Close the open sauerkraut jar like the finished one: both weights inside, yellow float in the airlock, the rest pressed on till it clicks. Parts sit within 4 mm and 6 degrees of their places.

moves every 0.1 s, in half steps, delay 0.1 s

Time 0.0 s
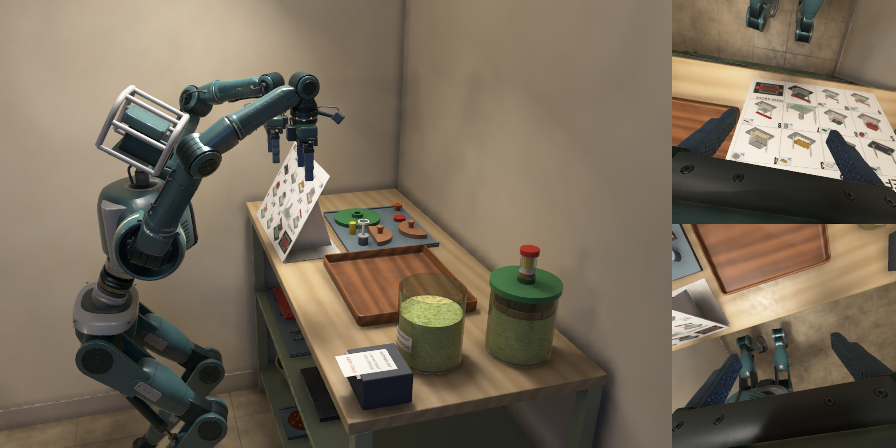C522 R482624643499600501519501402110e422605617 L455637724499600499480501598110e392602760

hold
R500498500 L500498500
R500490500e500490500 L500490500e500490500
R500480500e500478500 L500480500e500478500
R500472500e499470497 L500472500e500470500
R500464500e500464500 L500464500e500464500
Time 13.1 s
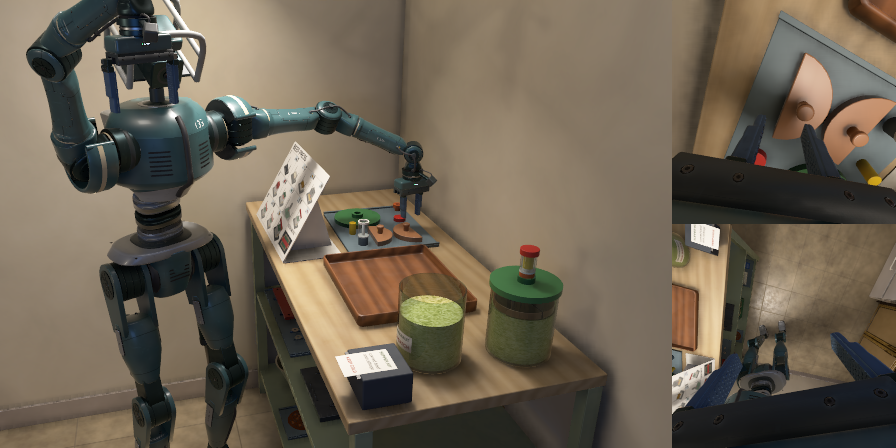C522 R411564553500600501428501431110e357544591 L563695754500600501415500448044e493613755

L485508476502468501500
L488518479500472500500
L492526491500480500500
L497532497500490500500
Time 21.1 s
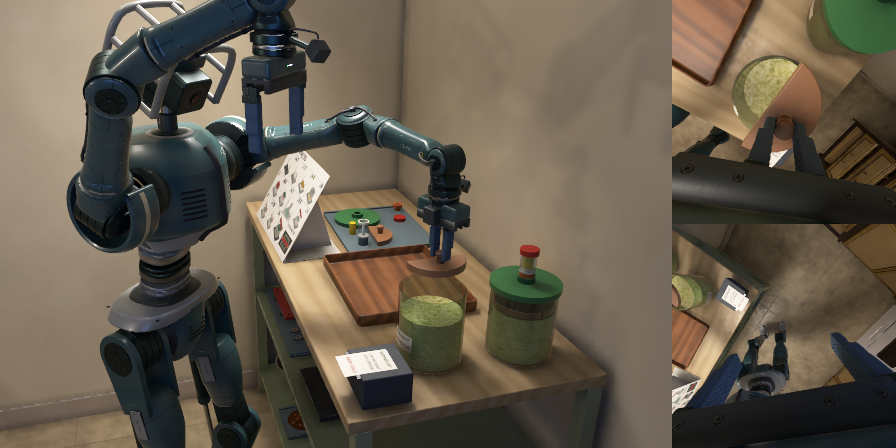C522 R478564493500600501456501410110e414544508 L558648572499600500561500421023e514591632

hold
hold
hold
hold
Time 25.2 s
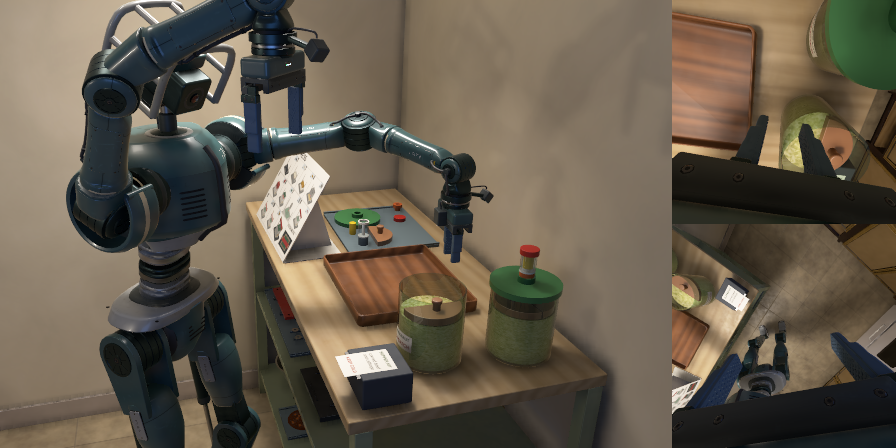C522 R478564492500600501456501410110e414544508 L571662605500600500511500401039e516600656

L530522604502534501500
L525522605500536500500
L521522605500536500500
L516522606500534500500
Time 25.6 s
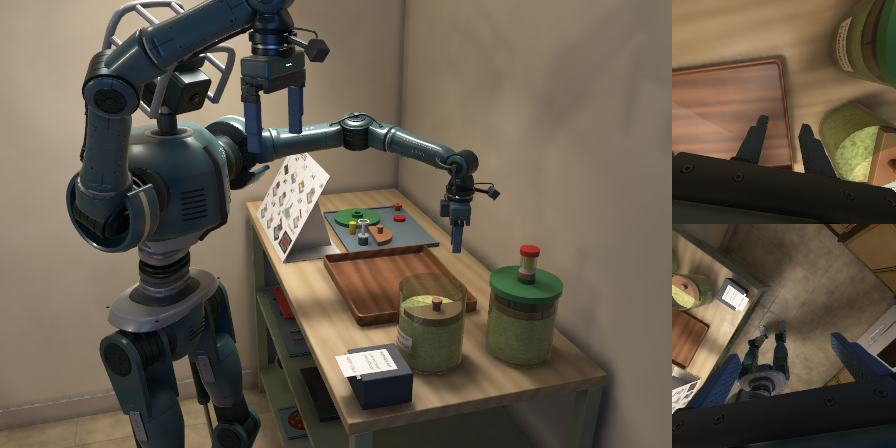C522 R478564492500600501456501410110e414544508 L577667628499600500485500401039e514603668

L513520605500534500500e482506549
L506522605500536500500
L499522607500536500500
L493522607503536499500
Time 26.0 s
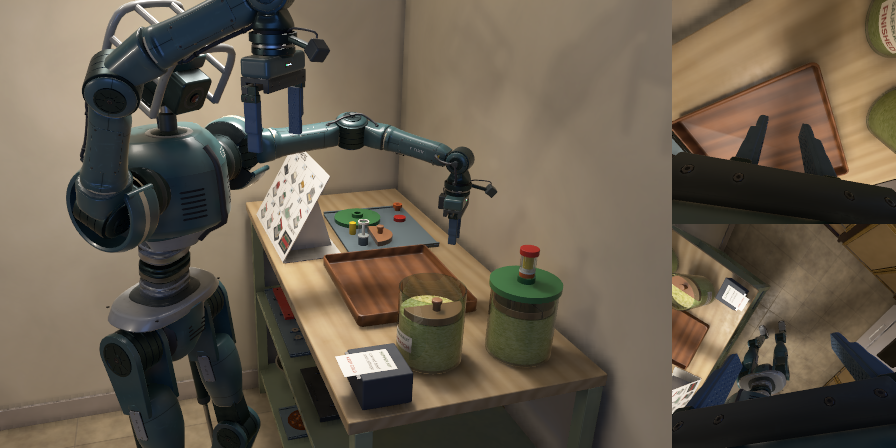C522 R478564492500600501456501410110e414544508 L579672651499600500459499409039e510605679

L487522605503536499500
L479522605500534500500
L475522603499534502500
L470522602500536500500
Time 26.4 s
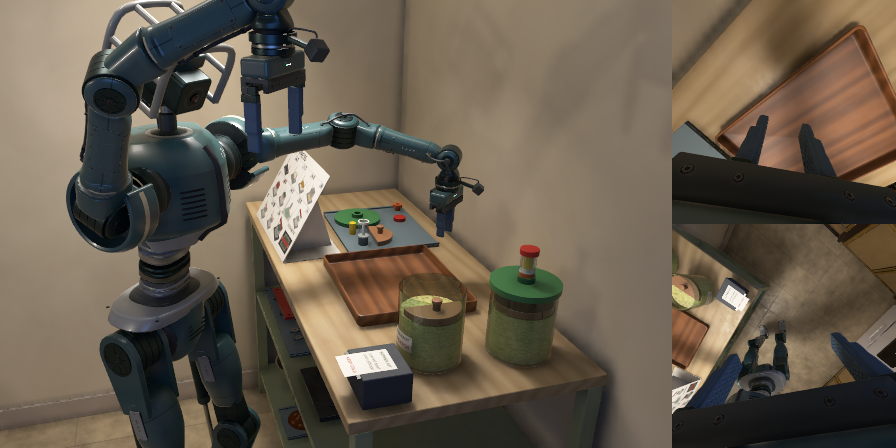C522 R478564492500600501456501410110e414544508 L575677675500600500437500423039e503608691

L464522600500536500500
L458522598502536501500
L454522597502534501500
L451522594500534500500
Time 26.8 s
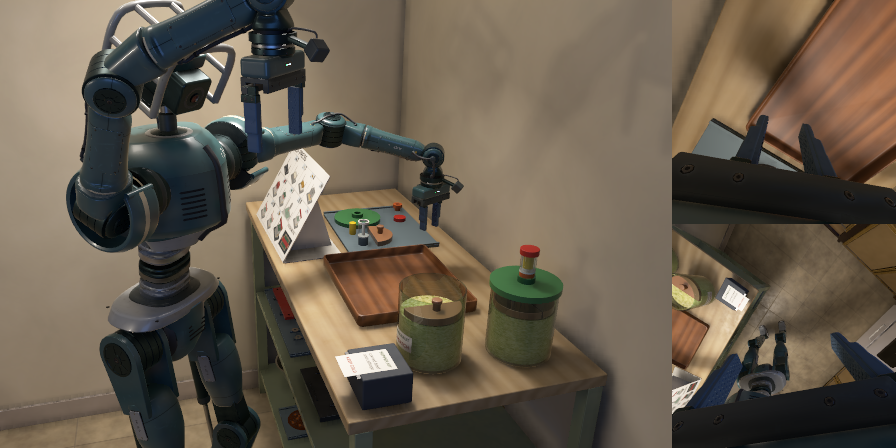C522 R478564492500600501456501410110e414544508 L567682697500600501418500443039e493610702

L449520593500536500500
L445520592500536500500
L442522591500534500500
L440522588500534500500
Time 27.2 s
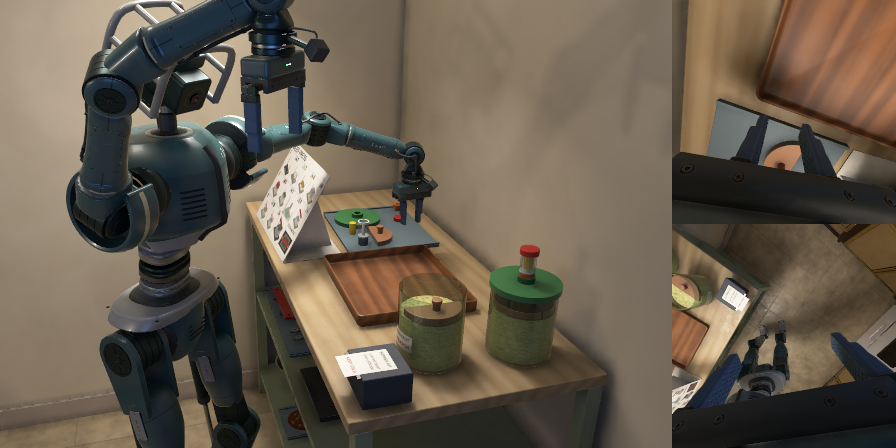C522 R478564492500600501456501410110e414544508 L555686717500600500406500466039e482611711

L440522588501536503500
L438524587501536503500
L440526582500534500500
L452526564500526500500
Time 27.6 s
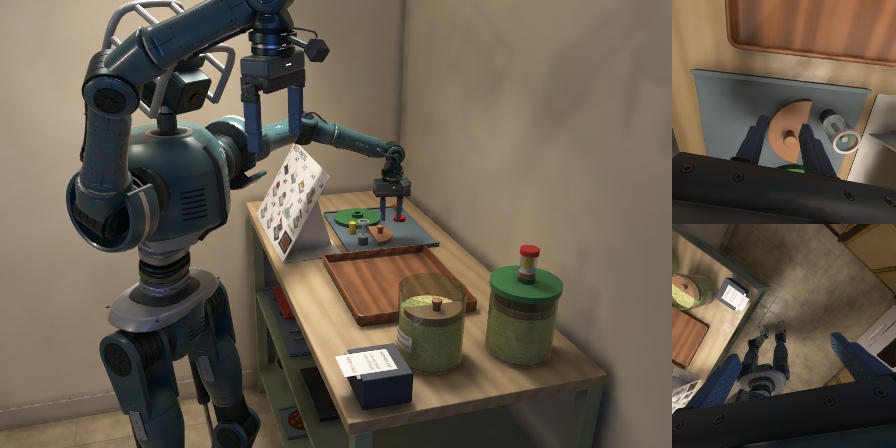C522 R478564492500600501456501410110e414544508 L541692737500600500400500492039e473612716

L470522543500518500500
L487514521500510500500
L496504507
hold
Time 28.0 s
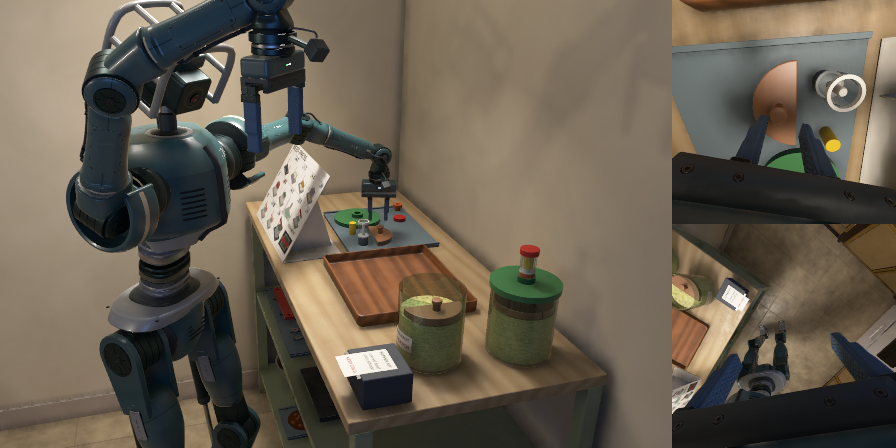C522 R478564492500600501456501410110e414544508 L536695745500600500400500504039e473612716

hold
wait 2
L501502498
L501502496
hold
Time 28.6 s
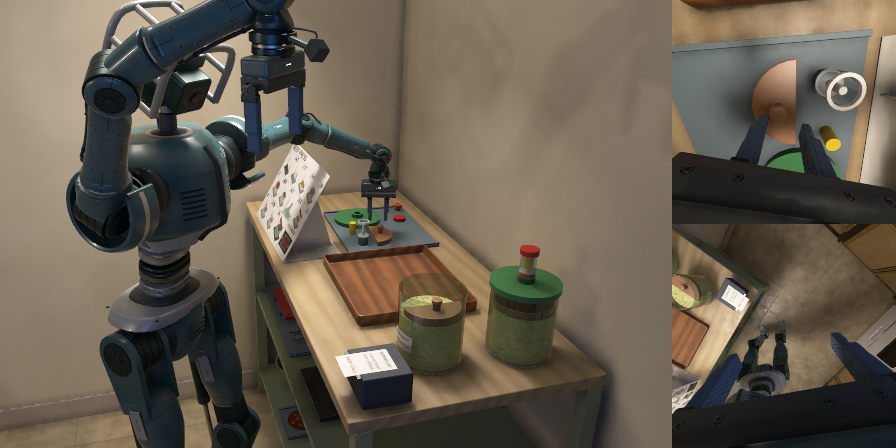C522 R478564492500600501456501410110e414544508 L535695744500600500400500504039e473612716

hold
hold
L509508499
L516516497
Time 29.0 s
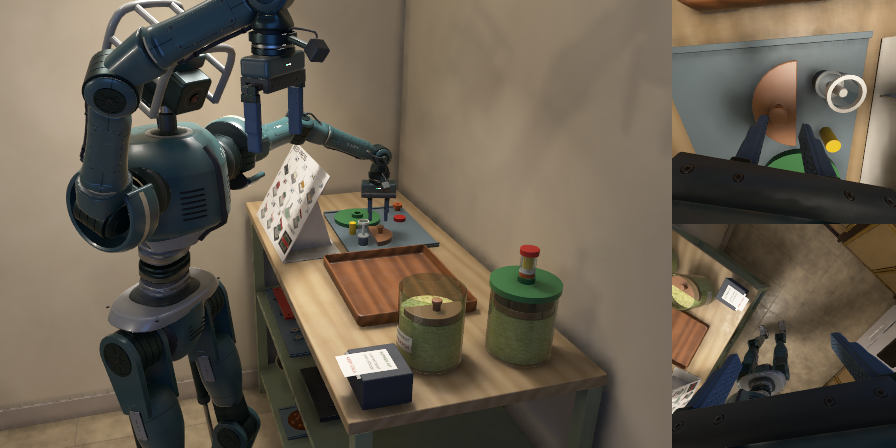C522 R478564493500600501456501410110e414544508 L536696744500600500400500504039e474612715

L513524498
L504528499
L499528502
L499524502
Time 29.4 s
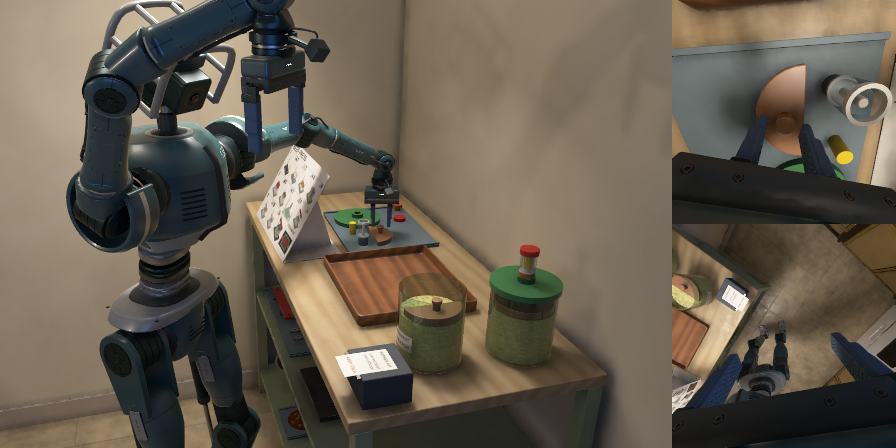C522 R478564492500600501456501410110e414544508 L538702744500600500400500504039e479613713

L500514500
hold
L499500502
hold
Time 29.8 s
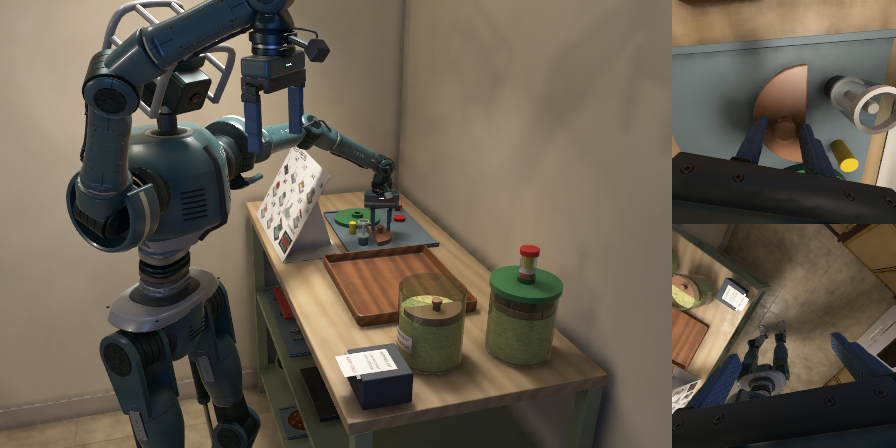C522 R478564492500600501456501410110e414544508 L538704744500600500400500504039e480614712

L500500500
L500500500500502500475
hold
hold
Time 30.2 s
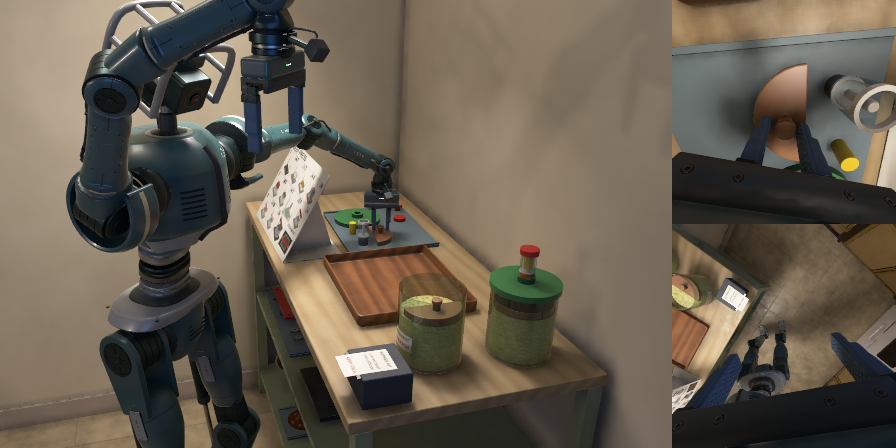C522 R478564492500600501456501410110e414544508 L538704744500600500400500505024e480614712

hold
hold
hold
L504478493500494500500
L514456483500486500500
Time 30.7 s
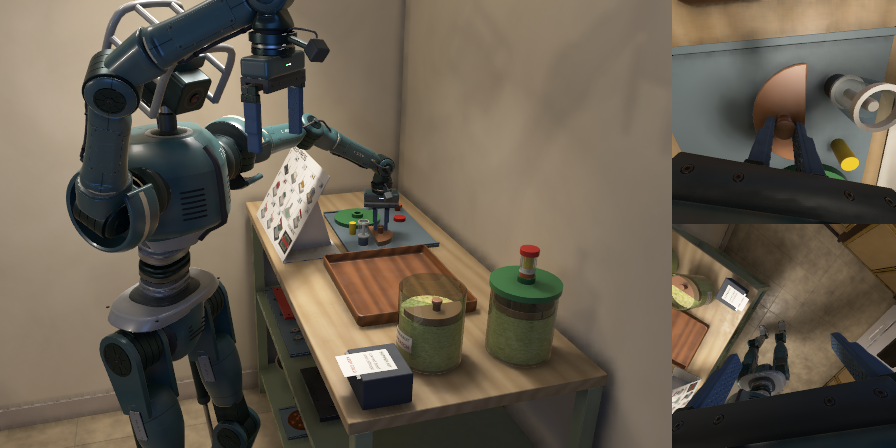C522 R478564493500600501456501410110e414544508 L538703744500600500400500504023e479614713

L531440464500478500500
L546434441500474500500
L557440428501472498500
L561452421498472499500
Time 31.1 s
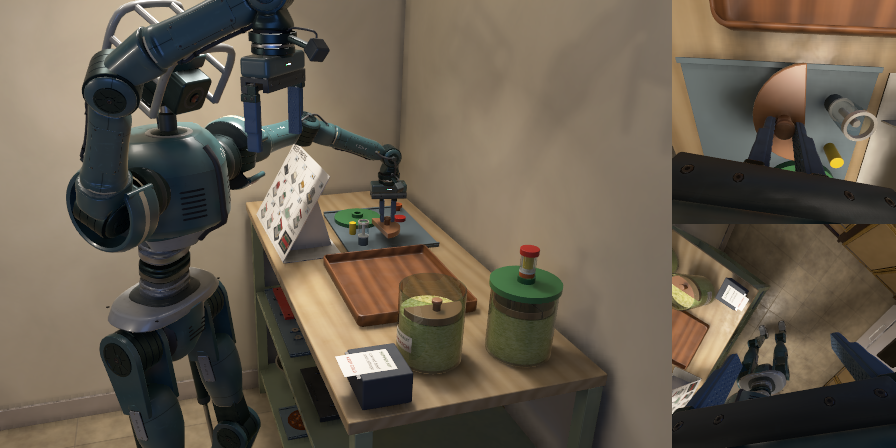C522 R478564493500600501456501410110e414544508 L546691734500600501401500487023e479612713

L562462417498472499500
L563468413500472500500
L560472410500472500500
L556474409501472498500
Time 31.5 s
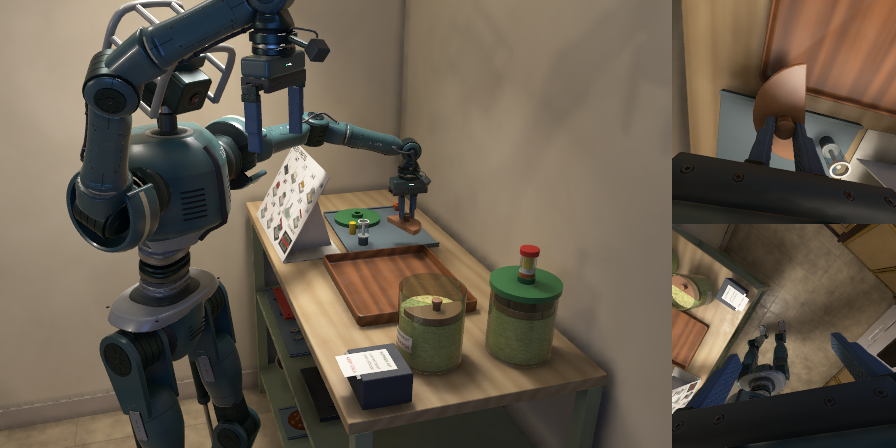C522 R478564493500600501456501410110e414544508 L560683716499600500406499466023e489612706

L553474408501472498500e546490460
L549474406498472499500e548488455
L546474403498472499500e544488453
Re504506501 L538474401500472500500
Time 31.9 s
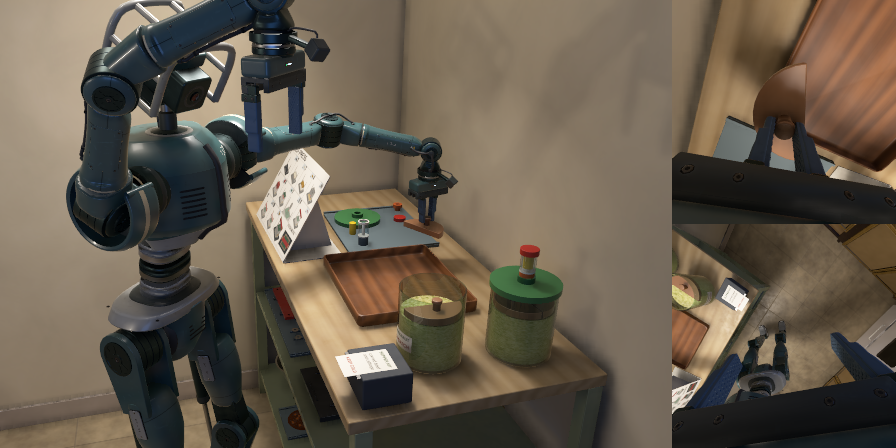C522 R478564493500600501456501410110e413543508 L571678696500600500415500447023e499610696

L530472398501472498500
L524472399501472498500
L517472394498472499500e529480455
L509474394498472499500e525484460
